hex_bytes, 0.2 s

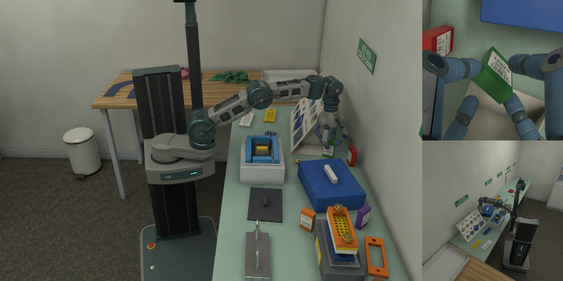R 476 814 1303, 11 99 4, -83 7 56, 43, tips 0 -31 157, 37 0 158, 0 31 157, -38 0 157. Base. Camera 1789, -3 52 86, 100 5 0

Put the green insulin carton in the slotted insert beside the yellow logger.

8E58AA6D57E681178FD32800800800897800817800800800769800817800800800
